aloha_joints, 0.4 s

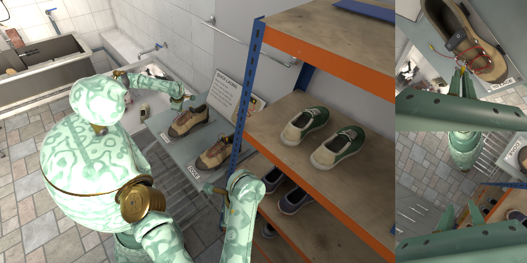R joints 122 96 -89 132 -125 150 -153, 236 -422 288, -12 12 -99, 71 71 -1, 34. L joints 79 48 -80 104 99 -114 -142, 493 248 132, 20 24 -95, -79 -54 -30, 7. Torso joints 338. Base. Camera 29 -574 974, 39 54 -74, 80 -60 -2
[1.374, 0.833, -1.402, 1.818, 1.730, -1.989, -2.480, 0.06, 2.121, 1.674, -1.547, 2.310, -2.188, 2.611, -2.674, 0.31, 0.338, 0.000, 0.000, 0.000]

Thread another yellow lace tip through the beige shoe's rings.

[1.341, 0.747, -1.404, 1.792, 1.589, -1.961, -2.683, 0.00, 2.123, 1.673, -1.549, 2.309, -2.179, 2.604, -2.671, 0.31, 0.338, 0.000, 0.000, 0.000]
